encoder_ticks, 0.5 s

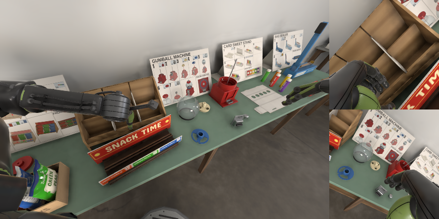R joints 111 85 -77 120 -77 81 -169, 378 -323 337, 0 1 -100, 89 46 0, 96, tips 15 -12 123, 21 106 124, 4 106 125, -13 107 122, -28 104 102. L joints 100 52 -106 133 53 -93 106, 418 212 155, 0 5 -100, -91 -41 -2, 28, tips 15 -25 124, 21 -68 125, 4 -68 125, -12 -69 121, -27 -71 109. Torso joints 460. Base. Head 9 45. Camera 102 12 581, 70 11 -71, 16 -99 0
3309,3018,1173,3409,1170,2973,130,96,15,-12,123,21,106,124,4,106,125,-13,107,122,-28,104,102,3184,2637,847,3564,2653,990,3257,28,15,-25,124,21,-68,125,4,-68,125,-12,-69,121,-27,-71,109,460,0,0,2048,2151,2561

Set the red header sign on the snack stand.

3308,3019,1172,3410,1170,2972,130,96,15,-12,123,21,106,124,4,106,125,-13,107,122,-28,104,102,3173,2587,856,3557,2692,934,3390,28,15,-25,124,21,-69,125,4,-68,125,-12,-69,121,-27,-71,109,461,0,0,2048,2151,2561
